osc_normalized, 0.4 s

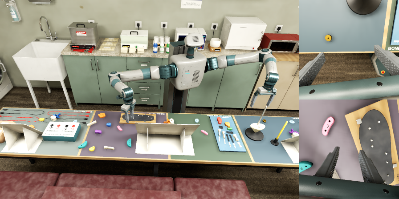R 290 -619 78, 0 1 -100, -63 77 1, 50. L 563 398 167, 0 0 -100, -24 -97 0, 128. Base. Camera 1439 -879 1178, -74 28 -61, 34 94 2

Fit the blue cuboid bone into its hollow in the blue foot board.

[-0.209, -0.553, -0.055, 0.007, 0.007, 0.213, 0.21, 0.000, 0.000, 0.000, 0.000, 0.000, 0.000, -1.00, 0.000, 0.000, 0.000]
